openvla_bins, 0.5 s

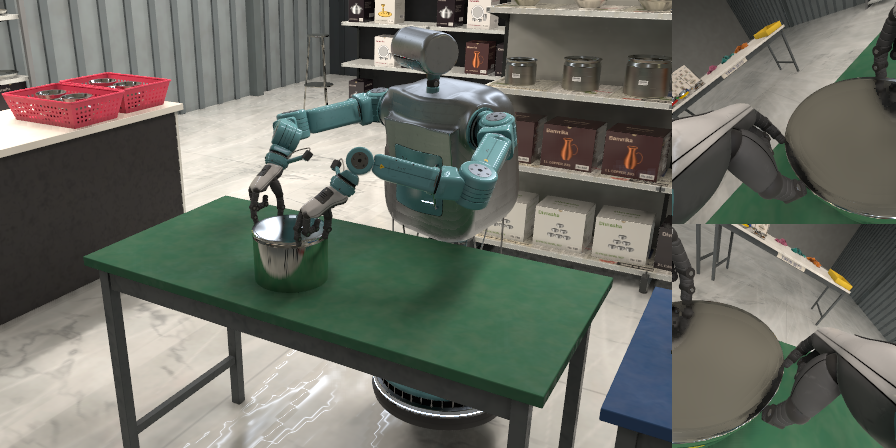R -178 -20 1887, 14 97 20, -79 23 -57, 41, tips 10 8 124, 14 86 125, 6 44 68. L -60 33 1748, -14 85 51, 78 -23 58, 40, tips 11 -9 124, 14 -85 125, 6 -44 69. Base. Camera 803, -1 -93 -36

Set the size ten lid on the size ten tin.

124 113 127 128 128 128 165 128 115 128 128 139 127 128 128 132 131 116 118 128 128 128 167 129 142 127 127 117 127 128 128 132 128 128 128
